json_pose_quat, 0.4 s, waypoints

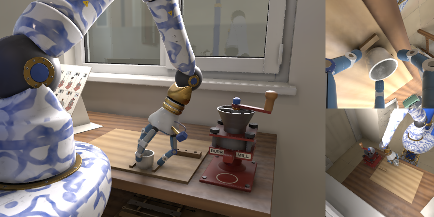R 399 -43 43, -20 41 -89, -39 80 46, 70, tips 0 -43 147, 37 21 147, -37 21 147. Camera -244 -387 352, 89 41 -23, 42 -91 0
{"arm": {"position": [0.399, -0.043, 0.043], "rotation": [0.053, 0.219, -0.947, -0.228], "gripper": 0.070, "thumb": [0.000, -0.043, 0.147], "index": [0.037, 0.021, 0.147], "middle": [-0.037, 0.021, 0.147]}}

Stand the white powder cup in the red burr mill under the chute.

{"arm": {"gripper": 0.058, "thumb": [0.000, -0.035, 0.147], "index": [0.030, 0.017, 0.147], "middle": [-0.030, 0.017, 0.147]}}
